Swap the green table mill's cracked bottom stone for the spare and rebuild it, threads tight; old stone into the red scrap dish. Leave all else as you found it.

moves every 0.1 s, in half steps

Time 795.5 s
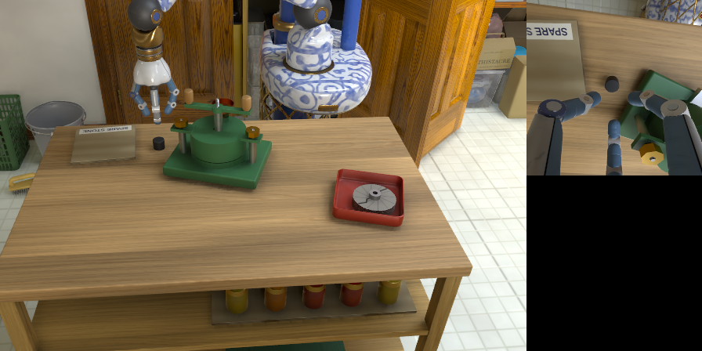C536 R442673539502600500597498476042t500471647i525515646m474515647e486580602

R499576499501436501500
R499554499499470501500
R503528500
R501508501
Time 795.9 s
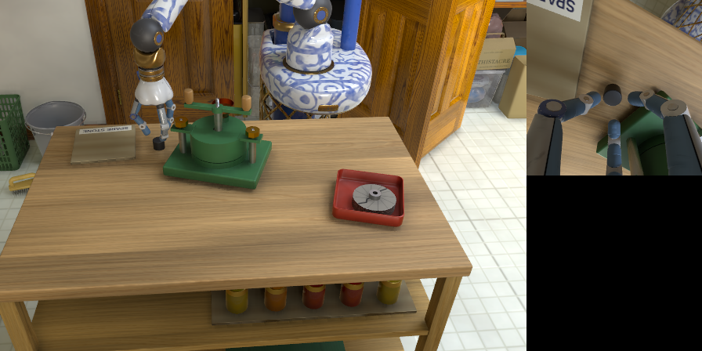C536 R441683539501600500600499497042t500471647i525515646m474515647e482585601

hold
hold
R497510500500498500500
R496522498
R496530498500498500500
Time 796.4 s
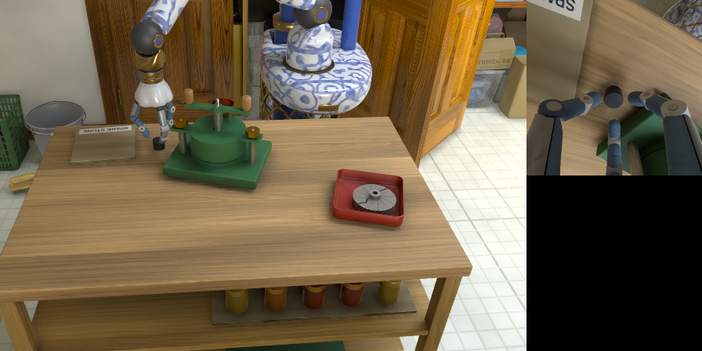C536 R441685539501600499600499498042t500471647i525515646m474515647e481586600

R499530499501498501500
R500522500501498501500
R500514500500498500500t500503500i498499500m502499500
Rt500509500i493496500m507496500
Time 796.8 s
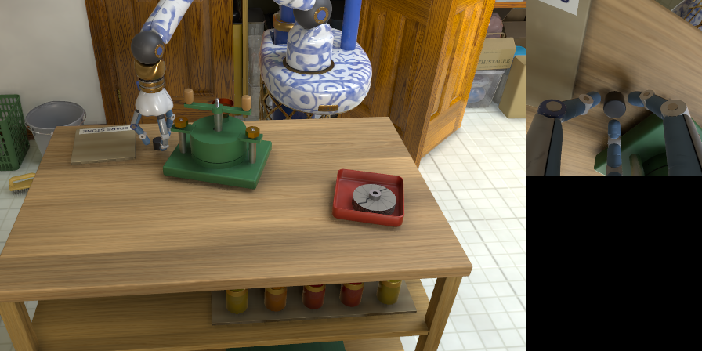C536 R441690539501600500600499499042t500471647i525514646m474515647e480589599

Rt500512500i490494500m510494500
R500500500500502500500t500503499i497499499m503498499
R500500500500504500500t500509496i489494495m511494495
Rt500515493i481489490m519489490
